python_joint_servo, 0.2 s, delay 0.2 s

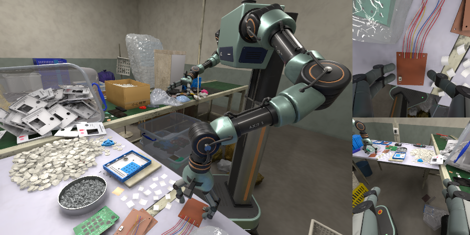R joints -46 64 131 102 -16 18, 348 -190 950, 51 72 -46, 84 -54 9, 126, tips 0 -75 146, 12 74 147, -12 74 147. L joints -21 57 87 58 -66 146, 321 545 760, 1 0 -100, 85 -52 1, 63, tips 0 41 140, 12 -39 141, -12 -40 141. Torso joints 757. Camera 407 915 1194, -5 -93 -37, -100 3 5
right.servo_j([-0.805, 1.120, 2.289, 1.776, -0.279, 0.313])
right.gripper.move(0.126)
right.move_thumb(0.000, -0.075, 0.146)
right.move_index(0.012, 0.074, 0.147)
right.move_middle(-0.012, 0.074, 0.147)
left.servo_j([-0.371, 0.992, 1.517, 1.014, -1.159, 2.544])
left.gripper.move(0.063)
left.move_thumb(0.000, 0.041, 0.140)
left.move_index(0.012, -0.039, 0.141)
left.move_middle(-0.012, -0.040, 0.141)
torso.move(0.757)

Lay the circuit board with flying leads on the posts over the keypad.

left.servo_j([-0.357, 0.959, 1.485, 0.997, -1.143, 2.514])
left.move_index(0.012, -0.040, 0.141)
left.move_middle(-0.012, -0.039, 0.141)
